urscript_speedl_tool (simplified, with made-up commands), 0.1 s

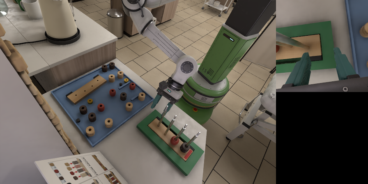R 156 563 372, -33 86 -37, -74 0 67, 48. Base. Camera 1366, 8 77 64, 99 -11 0

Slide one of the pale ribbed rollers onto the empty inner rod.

speedl(in_tool([0.070, 0.228, 0.019, -0.07, -0.02, 0.10]), a=5)
rq_move(124)
set_base([0.000, 0.000, 0.00])
